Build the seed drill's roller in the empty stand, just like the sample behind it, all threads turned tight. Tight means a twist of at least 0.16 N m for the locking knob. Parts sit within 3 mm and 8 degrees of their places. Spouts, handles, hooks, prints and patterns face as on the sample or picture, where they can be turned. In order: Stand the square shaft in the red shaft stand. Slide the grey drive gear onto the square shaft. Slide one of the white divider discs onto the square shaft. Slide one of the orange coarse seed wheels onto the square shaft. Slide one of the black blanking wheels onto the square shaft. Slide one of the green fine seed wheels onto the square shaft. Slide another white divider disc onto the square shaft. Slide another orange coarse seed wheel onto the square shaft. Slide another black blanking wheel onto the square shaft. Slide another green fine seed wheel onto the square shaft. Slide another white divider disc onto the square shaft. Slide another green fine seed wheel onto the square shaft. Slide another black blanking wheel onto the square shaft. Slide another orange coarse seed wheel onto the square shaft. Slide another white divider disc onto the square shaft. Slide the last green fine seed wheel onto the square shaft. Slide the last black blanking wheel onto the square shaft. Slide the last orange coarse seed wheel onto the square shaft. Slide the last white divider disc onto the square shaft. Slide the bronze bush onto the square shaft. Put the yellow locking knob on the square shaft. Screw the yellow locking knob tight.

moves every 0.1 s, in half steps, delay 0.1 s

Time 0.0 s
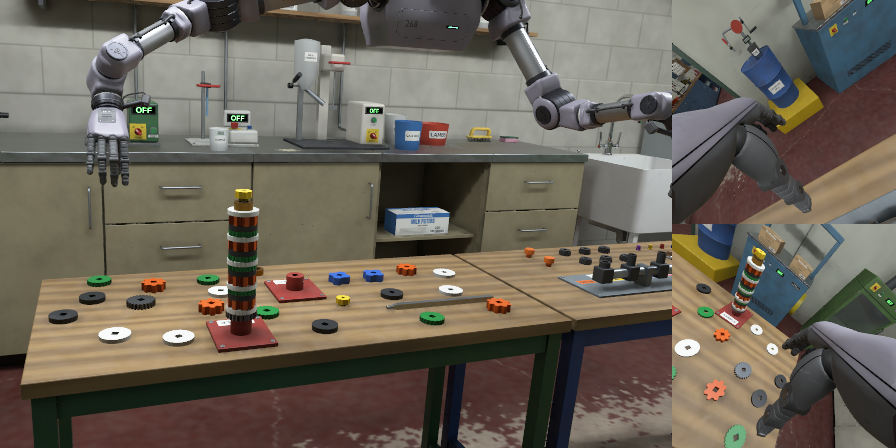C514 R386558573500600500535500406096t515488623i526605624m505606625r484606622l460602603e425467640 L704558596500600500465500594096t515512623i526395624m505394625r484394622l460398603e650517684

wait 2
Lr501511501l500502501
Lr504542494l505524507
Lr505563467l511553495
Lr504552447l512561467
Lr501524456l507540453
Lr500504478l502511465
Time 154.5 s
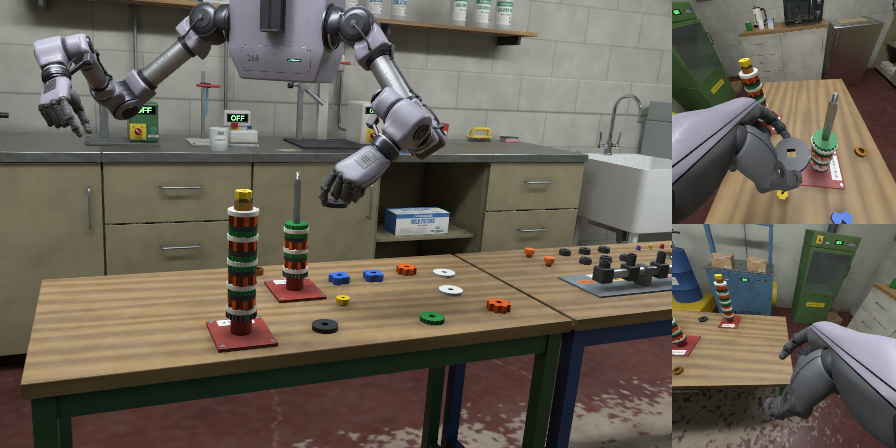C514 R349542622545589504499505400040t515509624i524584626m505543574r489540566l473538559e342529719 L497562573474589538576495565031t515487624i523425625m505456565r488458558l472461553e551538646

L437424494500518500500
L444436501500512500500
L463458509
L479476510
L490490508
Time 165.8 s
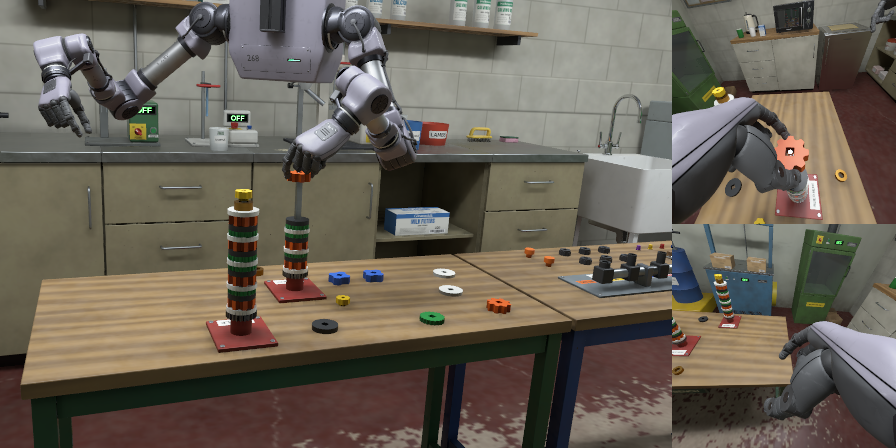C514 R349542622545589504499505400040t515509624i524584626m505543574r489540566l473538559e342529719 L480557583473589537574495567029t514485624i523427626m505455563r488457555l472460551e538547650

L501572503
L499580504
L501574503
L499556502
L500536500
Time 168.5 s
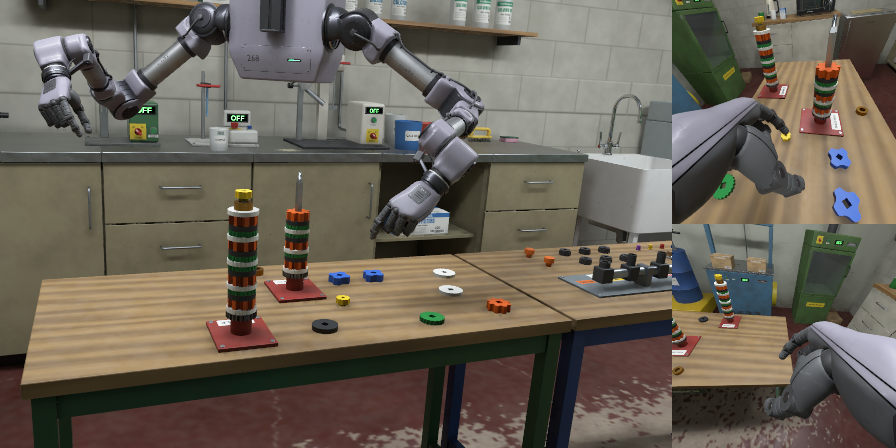C514 R349542622546589504499505400040t515509624i524584626m505543574r489540566l473538559e342529719 L536588588469589533565495576043t515493625i524414626m505456574r489460566l473462559e584515664

L598548523500492500500
L598552523500492500500
L594556522500492500500
L589562522500494500500
L581564519501494498500
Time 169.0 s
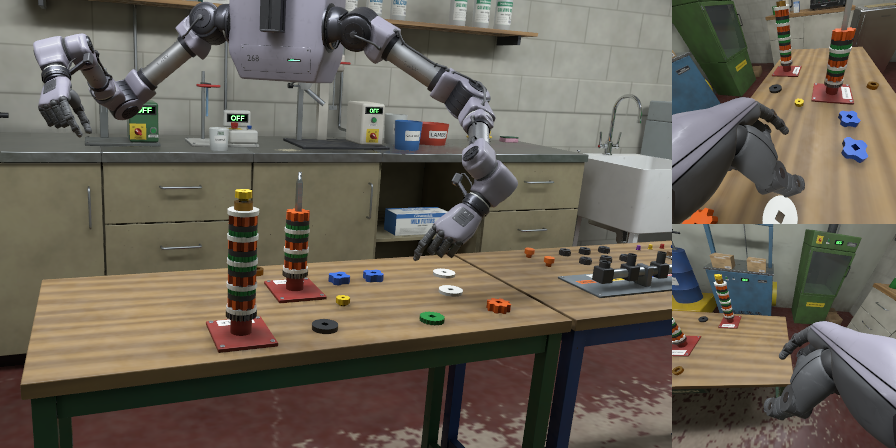C514 R349542622545589504499505400040t515509624i524584626m505543574r489540566l473538559e342529719 L558600593466589530560495580043t515493625i524414626m505456574r489460566l473462559e584514665

L566566516
L547560512499498497500
L524546507
L511530502
L503514499500500500500
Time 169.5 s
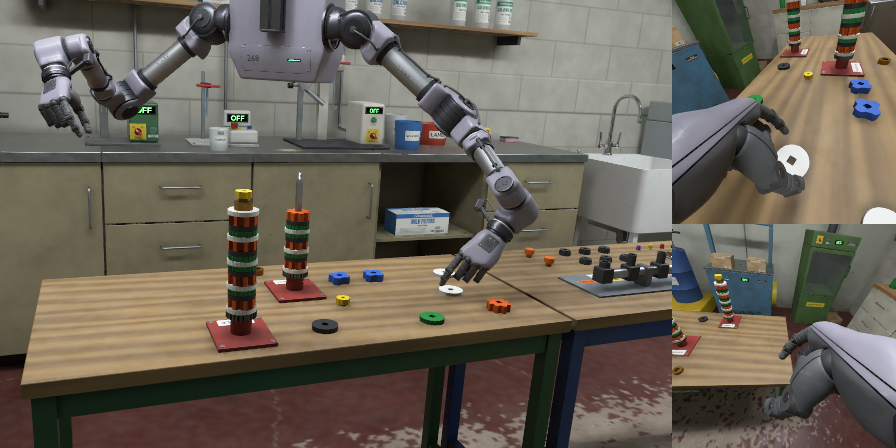C514 R349542622545589504499505400040t515509624i524584626m505543574r489540566l473538559e342529719 L573615596465589529557495582043t515493625i524414626m505456574r489460566l473462559e574525657

L500506500
hold
hold
L499512502t500498500i500503500
L499522502501500498500t500497500i500504500
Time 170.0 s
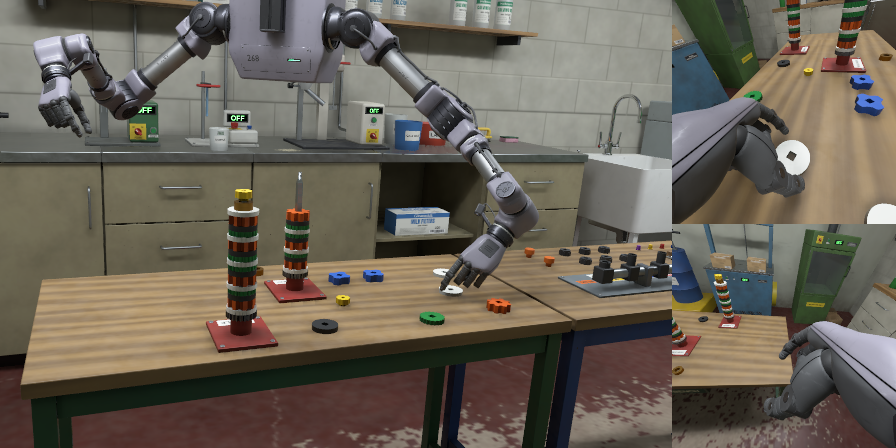C514 R349542622545589504499505400040t515509624i524584626m505543574r489540566l473538559e342529719 L573616596465589529557495582043t515493625i524414626m505456574r489460566l473462559e573526656

L497520501i500504500
L498510499t500497500i500504500
Li500505500
Lt500497500
L501502503i500505500
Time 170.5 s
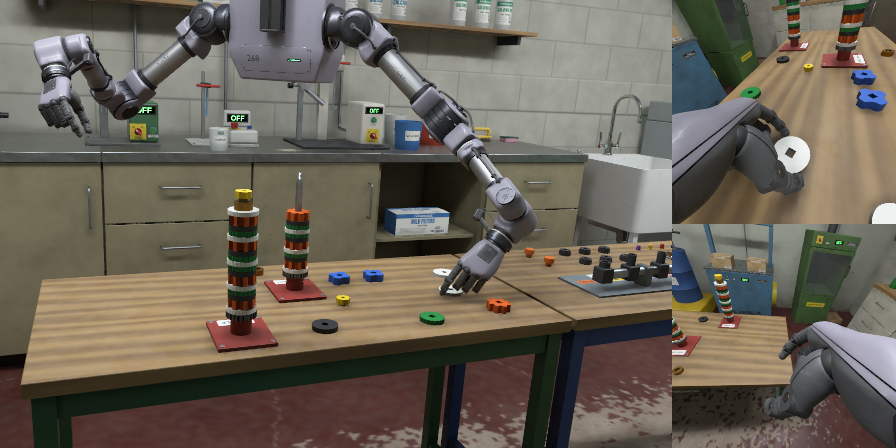C514 R349542622545589504499505400040t515509624i524584626m505543574r489540566l473538559e342529719 L573620596466589529557495582036t516489625i523420626m505456574r489460566l473462559e570528654

Lt499497500i499505500
L501504503t500501500i500501500
L501506503t500497500i500504499r500500499
Lt500495500i500506499m500500497r500500497l500500498
L501506503
Lm500500497r500500497l500500497
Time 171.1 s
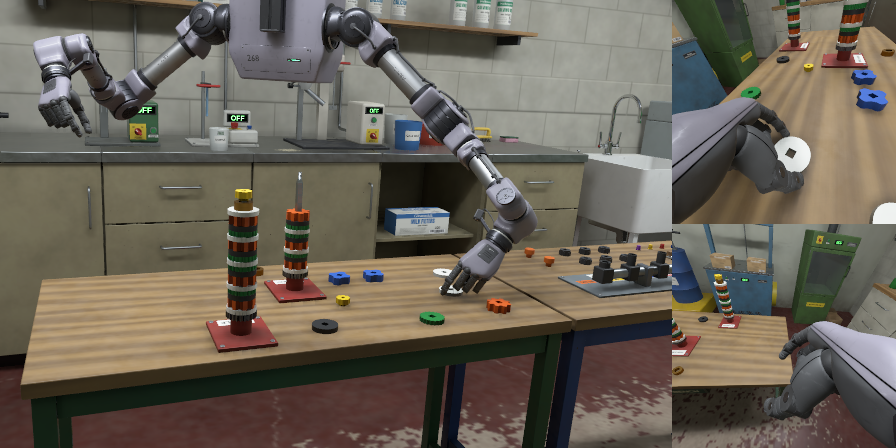C514 R349542622545589504499505400040t515509624i524584626m505543574r489540566l473538559e342529719 L573620596466589529557495582035t516489625i523421625m505456572r489460564l473462558e570528653

Lm500500497r500500497
L501498503
L498488503m500500497r500499498l500499498
L488476504
L476468503t500494500i500505500m500500498r500499499
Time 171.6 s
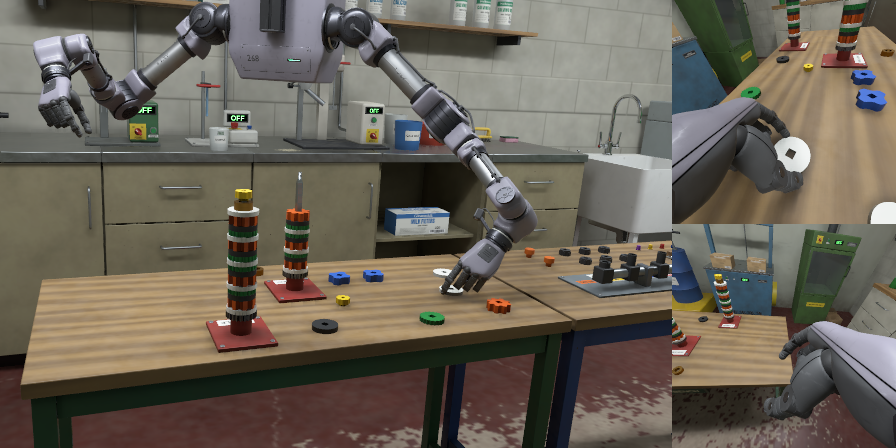C514 R349542622545589504499505400040t515509624i524584626m505543574r489540566l473538559e342529719 L573618597466589530557495582034t515489625i523422625m505456568r489460561l473462555e573527657

L453464505500498500500r500499499l500499499
L431460506499496502500
L413454504499494502500i500506499
L407450498499492502500
L405444491499492502500
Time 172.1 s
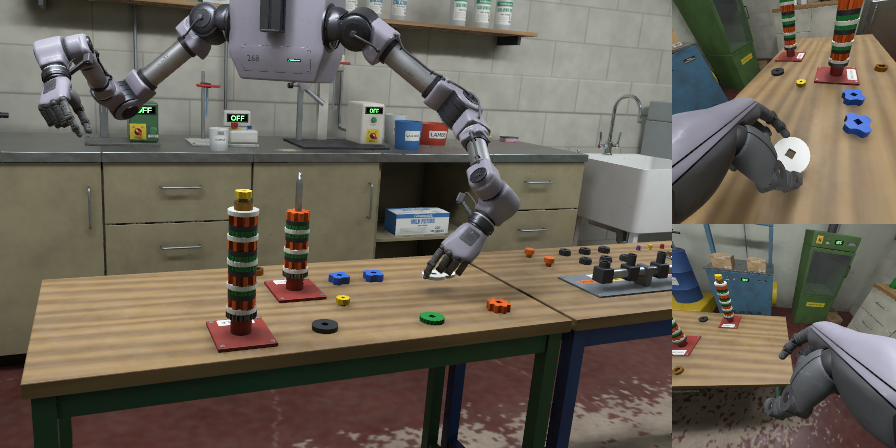C514 R349542622545589504499505400040t515509624i524584626m505543574r489540566l473538559e342529719 L560609598466589529555495583034t514488625i523422626m505456567r488458559l473461554e582519668

L407440488501490503500
L409436485502490501500t501495499i500504500
L417438483500490500500t500499500i500499501m500500508r500502507l500502506
L444458486t500497500i500502501
Lt500496500i500503500m500500506
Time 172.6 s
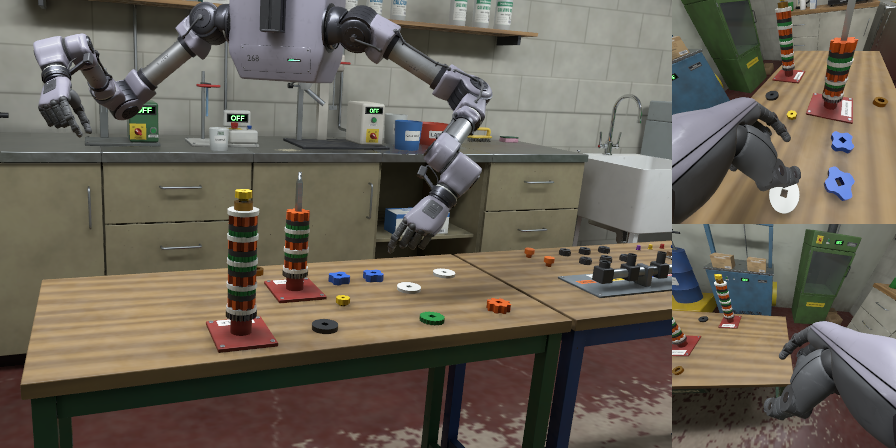C514 R349542622545589504499505400040t515509624i524584626m505543574r489540566l473538559e342529719 L535593594463589526548495588024t515481624i523428625m505457571r489460563l473462557e588511671

L498498499501498503500t500495500i500505500l500500501
Lt500495500i500505500
Lt500496500i500504500
L500500500t500496500i500505500
Lt500496500i500505500
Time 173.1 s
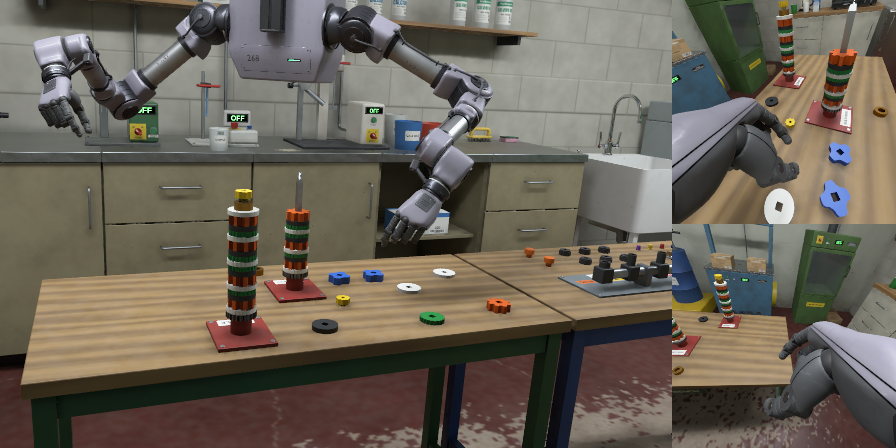C514 R349542622545589504499505400040t515509624i524584626m505543574r489540566l473538559e342529719 L534592594462589525547495588015t515476624i522434626m505457574r489460566l473463560e588511671

Lt500496500i500505500
Lt500495500i500505500
Lt500495500i500505500
Lt499495500i499505500
Lt499495500i499505500
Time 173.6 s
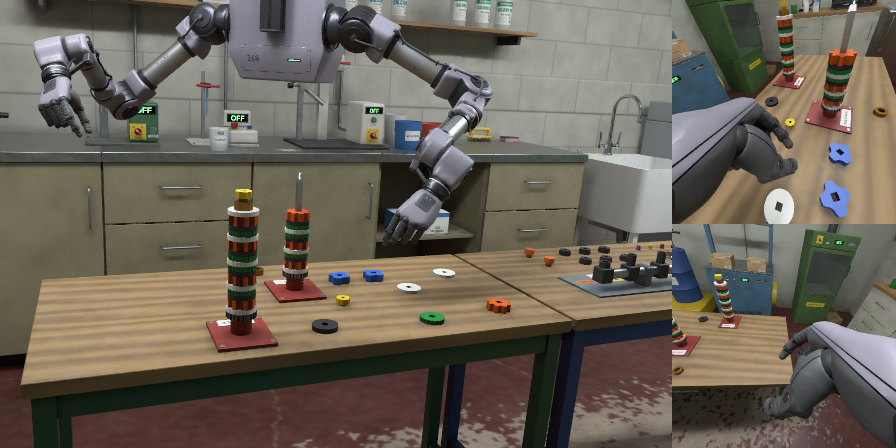C514 R349542622545589504499505400040t515509624i524584626m505543574r489540566l473538559e342529719 L534592594462589525547495588004t516468624i521442626m505457574r489460566l473463560e588511671

Lt500495500i500506500
Lt500495500i499506500
Lt500495500i499505499
Lt500500501i500497501
Lt500515503i502482504
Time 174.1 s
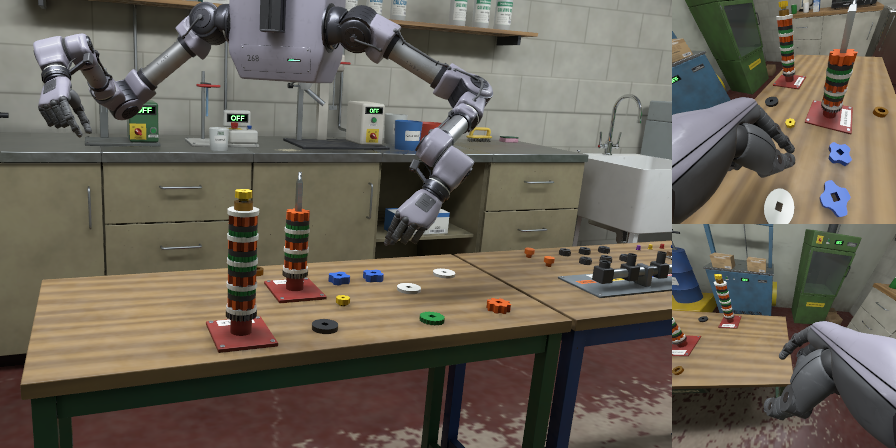C514 R349542622545589504499505400040t515509624i524584626m505543574r489540566l473538559e342529719 L534592594462589525547495588000t515462625i521451625m505457574r489460566l473463560e588511671

Lt500530502i504461503
Lt501536500i504453499
Lt500535496i503466497
Lt500524496i502481497
Lt500514497i501489497
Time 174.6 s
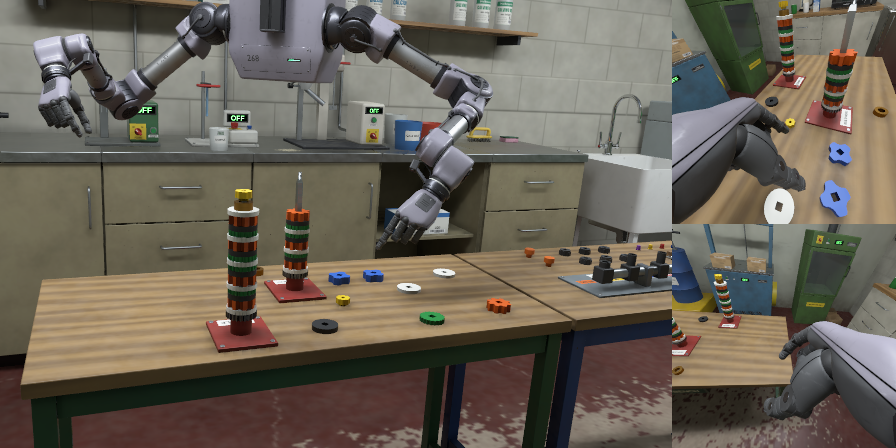C514 R349542622545589504499505400040t515509624i524584626m505543574r489540566l473538559e342529719 L534592594462589525547495588058t515503625i525403627m505457574r489460566l473463560e588511671

hold
hold
L504508501t500498501i500502501
L512516503t500495501i500506501
L524532507500502500500t500491501i499509501
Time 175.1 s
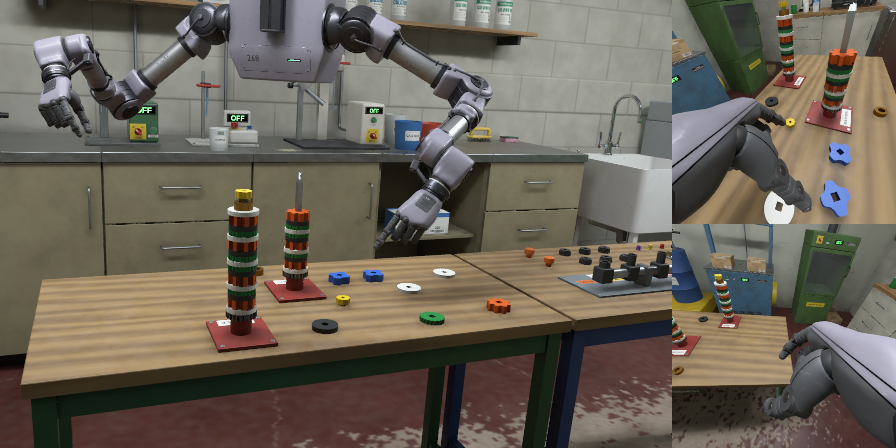C514 R349542622545589504499505400040t515509624i524584626m505543574r489540566l473538559e342529719 L534593594462589525547495588069t515511623i526397625m505457574r489460566l473463560e587512671

L539544510500504500500t500489501i499510500
L553562511500508500500t500494501i500503500
L557572512500512500500t500497502i500503501m500500498r500499498l500500499
L542572509500512500500t500506499i500501500m500500501r500499500l500499500
L525564505t500503498i500503499m500500501l500500501
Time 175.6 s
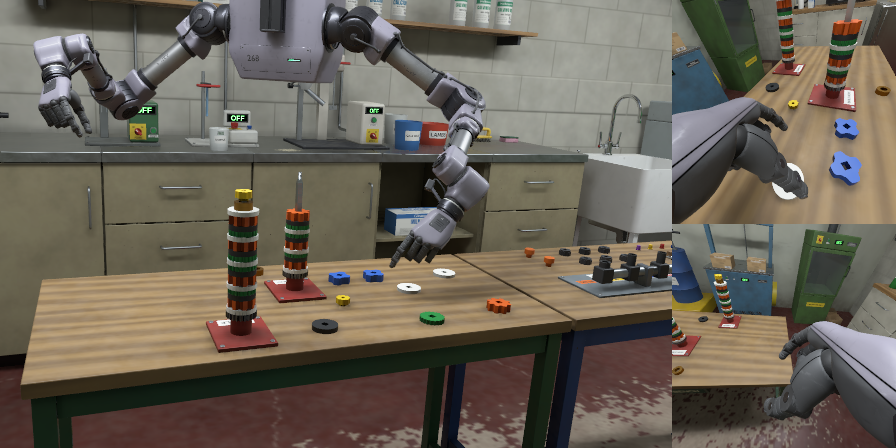C514 R349542622545589504499505400040t515509624i524584626m505543574r489540566l473538559e342529719 L546607596463589528552495585054t515501626i525406626m505456573r489460565l473463559e580523671

L513548502498504499500t500498498m500500501r500500501l500500501
L506532502t500498499i500502500
Lt500496500
L500504500501500498500i500503500
Lt500493501i500506500m500500498r500500498l500500498
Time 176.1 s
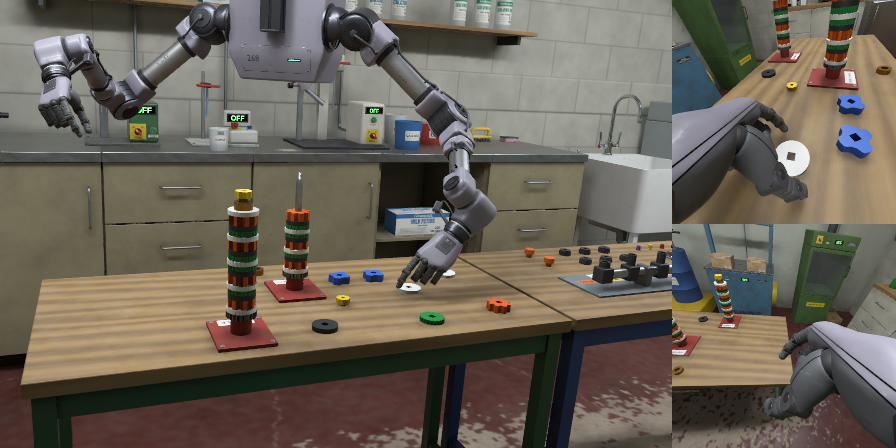C514 R349542622545589504499505400040t515509624i524584626m505543574r489540566l473538559e342529719 L548616597464589528555496584052t515500624i524410626m505456574r489460566l473462560e575529670

Lt500497500i500499500m500500499r500501500l500500499
Lt500496500i500503500r500500499
Lt499500499i500501495m500500501r500500501l500500501
Lt500497495i500504493
Lt500496493i500502493
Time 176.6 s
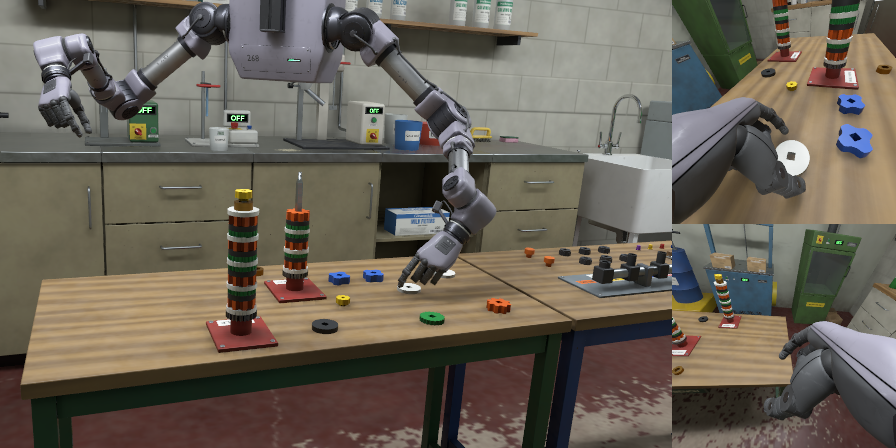C514 R349542622545589504499505400040t515509624i524584626m505543574r489540566l473538559e342529719 L548616597465589528555495584043t515495624i524416622m505457574r489460566l473462559e575529670

Lt500496493i500502494
Lt500497495i500501498
Lt500497500i500504499m500500499r500500499l500500499
Lt500500498i500500499m500500501r500501500l500501500
Lt500499500i500502500m500501500r500500499l500500499
Lt500497499i500502499m500500498r500500498l500500498
Lt500500498i500499499m500499500r500500501l500499500
Li500498499m500500501r500500501l500500501
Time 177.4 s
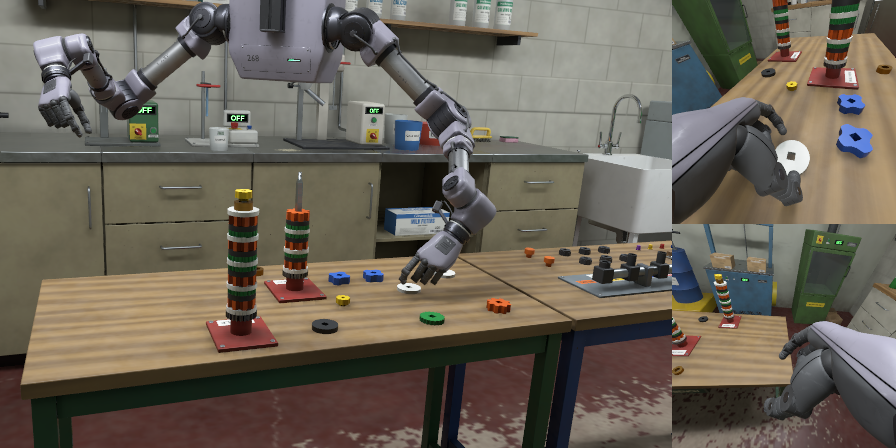C514 R349542622545589504499505400040t515509624i524584626m505543574r489540566l473538559e342529719 L548616597465589528555495584034t516488616i524420616m505457573r489460565l473462558e575529670

hold
hold
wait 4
L496512502
L495522504
L495528504
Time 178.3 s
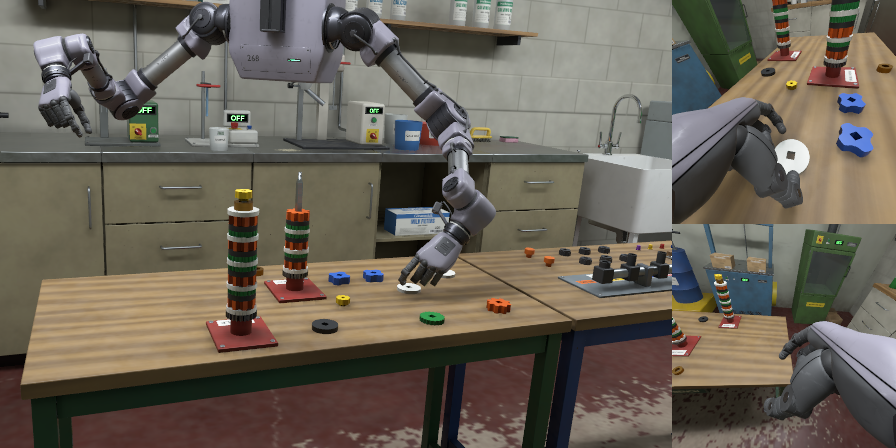C514 R349542622545589504499505400040t515509624i524584626m505543574r489540566l473538559e342529719 L548618597465589529555495584037t516489614i524418615m505457575r489460566l473463559e574530670

L496526502
L497520501
L499512502
hold
L499506502500498500500t499500501i500500501
Lt498500501
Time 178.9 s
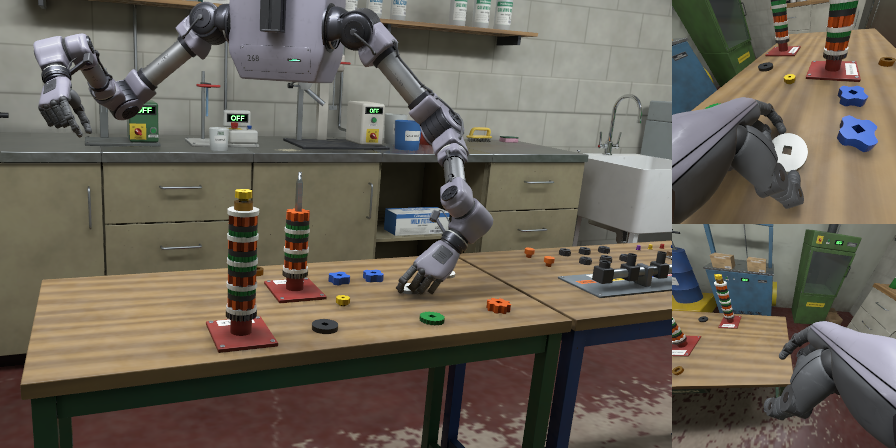C514 R349542622545589504499505400040t515509624i524584626m505543574r489540566l473538559e342529719 L547622597465589529555495583037t516489614i524418615m505457575r489460566l473463559e571533669

hold
Lt499497498i500502498
L498510503t499494494i500505494
L498510503
Lt499499500i500501500
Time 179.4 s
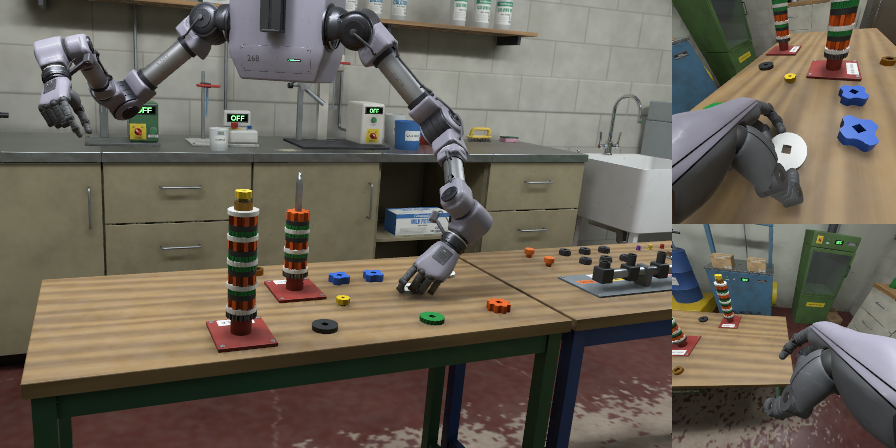C514 R349542622545589504499505400040t515509624i524584626m505543574r489540566l473538559e342529719 L547623598464589528554495584032t516486610i524420611m505457575r489460566l473463559e570534669

L499504502t500498502i500504502m500500498r500500499l500500499
Lt500496503i499507502m500500497r500500497l500500497
L499504504t500494501m500500497
L499496504t500493499i500507498m500500497r500500497
L498486503m500500497r500500497l500500498
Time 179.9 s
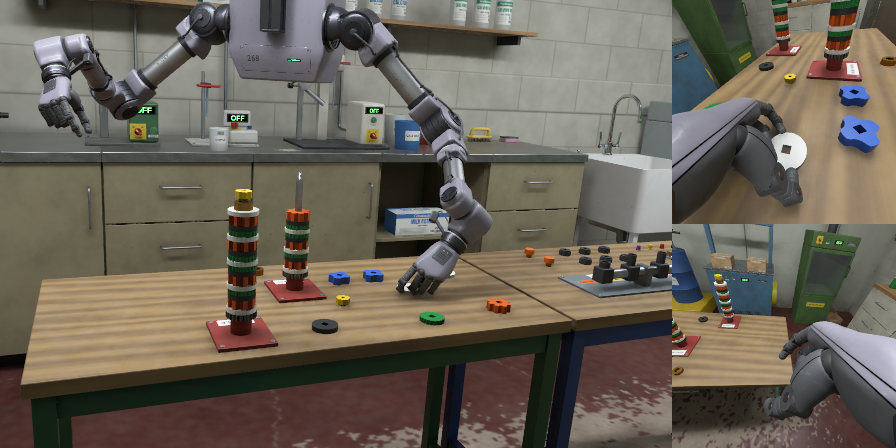C514 R349542622545589504499505400040t515509624i524584626m505543574r489540566l473538559e342529719 L547622598464589528554495584032t516486612i524421613m505457571r489460563l473463557e571533669

L489466498m500500497l500500498
L480446491m500500497r500500497l500500498
L462430482500502500500m500500497r500499497l500500498
L448422477500504500500
L437418472499504502500m500500497r500499498l500499498
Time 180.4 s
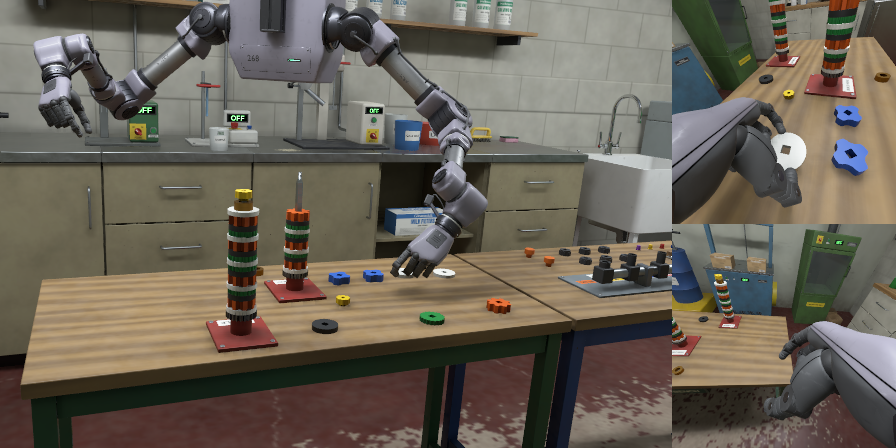C514 R349542622545589504499505400040t515509624i524584626m505543574r489540566l473538559e342529719 L540608595465589529555495583032t515486611i524421612m505457567r488459558l473462554e577527671

L434416470499504502500
L429416469500506500500t502493499m500499497r500499498l500499498
L429418469502506501500
L429420469502506501500
L429422469499506502500m500499499r500499499l500499499
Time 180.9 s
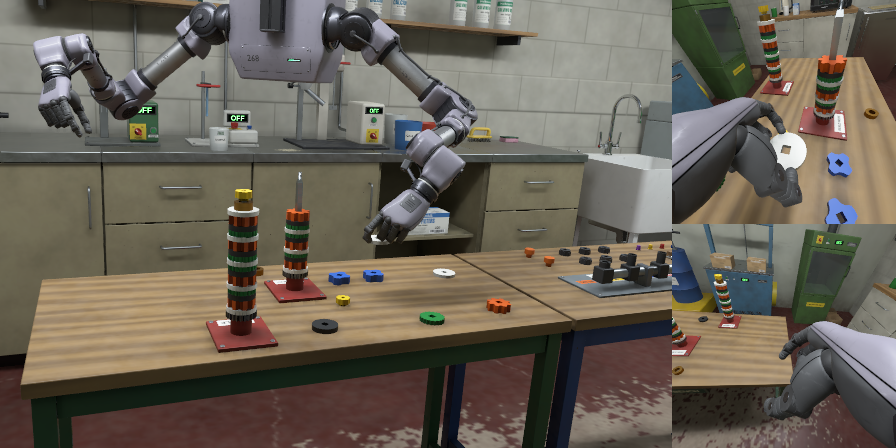C514 R349542622545589504499505400040t515509624i524584626m505543574r489540566l473538559e342529719 L523587587466589531559495581033t516486611i524421612m505456563r488458556l473461551e578525667

L426418470499506502500
L426420470500506500500
L428422471500506500500
L425420471
L425420476502504501500
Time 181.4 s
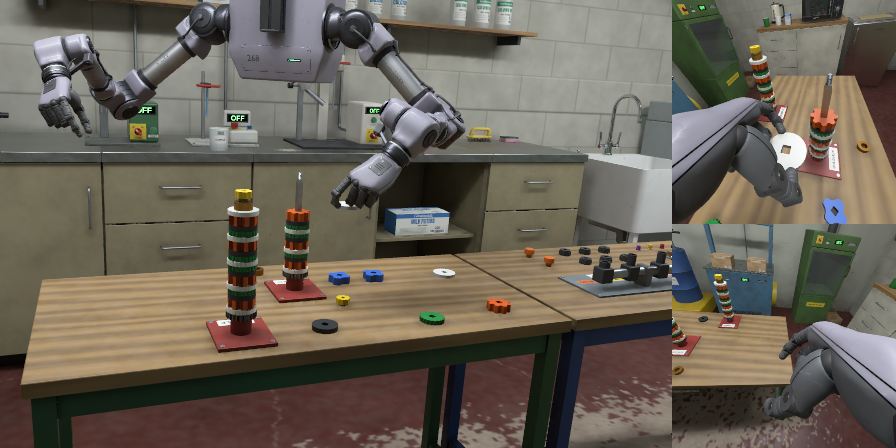C514 R349542622545589504499505400040t515509624i524584626m505543574r489540566l473538559e342529719 L504567580468589531563495578033t516486611i524421612m505455563r488457555l472460551e566533658

L424422480500504500500
L436434488500504500500
L444444494
L463464501
L477478506
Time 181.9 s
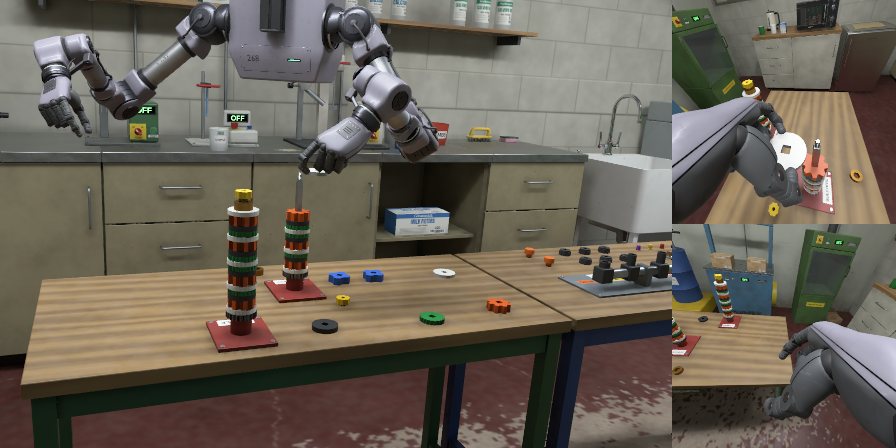C514 R349542622545589504499505400040t515509624i524584626m505543574r489540566l473538559e342529719 L489552577468589532564495576033t516486611i524421612m505455563r488457555l472460551e551540649

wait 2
L500500500
hold
L499500502
L493500507
L486500514500498500500
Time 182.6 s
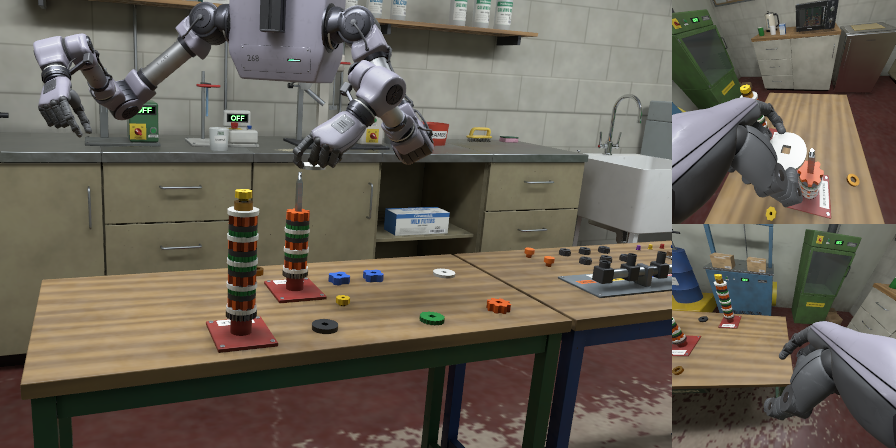C514 R349542622545589504499505400040t515509624i524584626m505543574r489540566l473538559e342529719 L487550578468589532565495576033t516486611i524421612m505455563r488457555l472460551e548541648

L475502527500494500500
L469504535500492500500
L474512531500492500500
L483518518500494500500
L493526507
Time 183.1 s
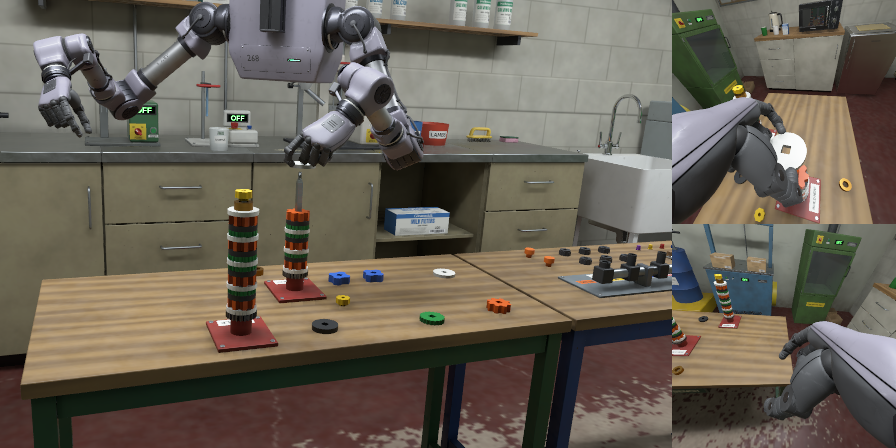C514 R349542622545589504499505400040t515509624i524584626m505543574r489540566l473538559e342529719 L481551584467589531560495580033t516486611i524421612m505455563r488457555l472460551e541547654

L499528502
L500534500
L500538500
L499548502
L501558503
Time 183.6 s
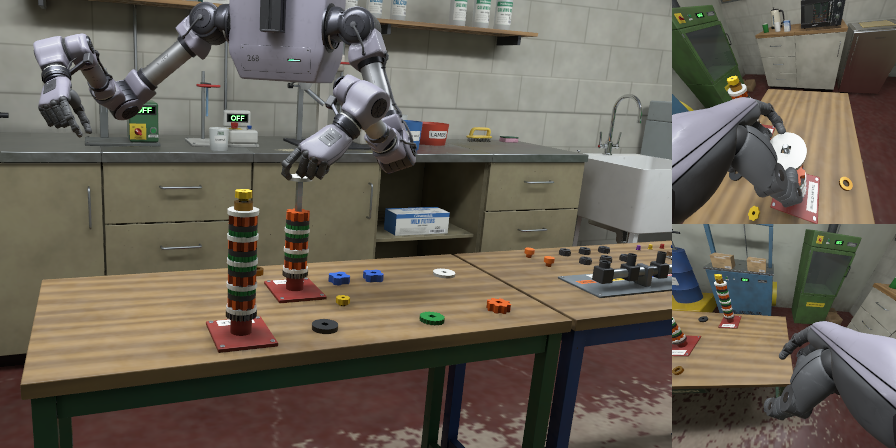C514 R349542622545589504499505400040t515509624i524584626m505543574r489540566l473538559e342529719 L480560585466589531560495580033t516486611i524421612m505455563r488457555l472460551e538550659

L501566503500498500500
L499564502
L499548502
L499532502
L500514500
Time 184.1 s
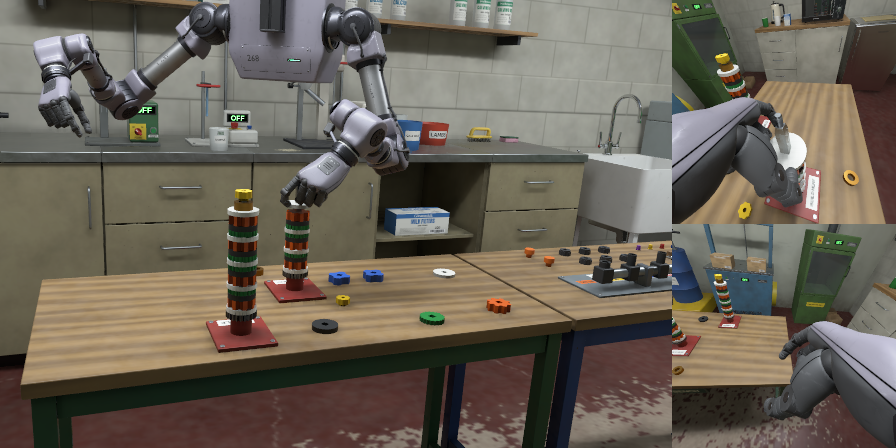C514 R349542622545589504499505400040t515509624i524584626m505543574r489540566l473538559e342529719 L480574585466589531559495580033t516486611i524421612m505455563r488457555l472460551e535552664

hold
L502500501
hold
Lt502493500l500499500
Lt501495503i499503504m500500501
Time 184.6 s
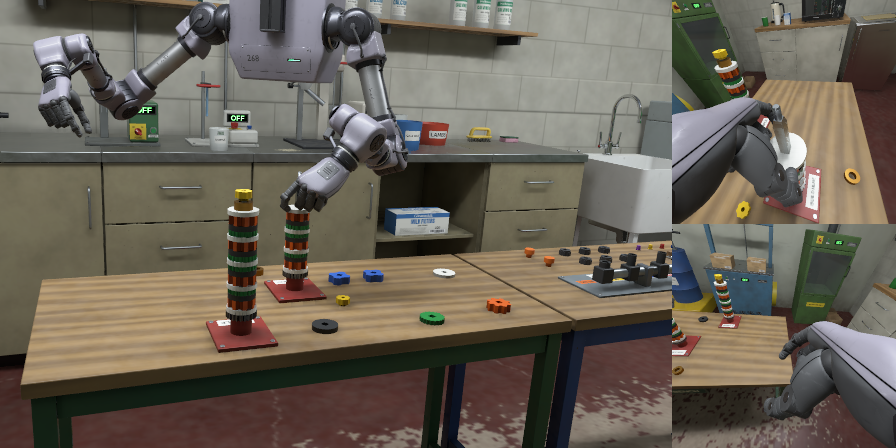C514 R349542622545589504499505400040t515509624i524584626m505543574r489540566l473538559e342529719 L480575585466589530559495580033t516486611i524421612m505455563r488457555l472460551e535553665

Lt500503510i500492511m500501503r500501502l500500501
Lt499516513i501481513m500502507r500501505l500501503
Lt499523509i502477507m500501507r500501505l500501504
Lt499521502i501486502m500500506r500501505l500501504
Lm500500506r500501505l500501505
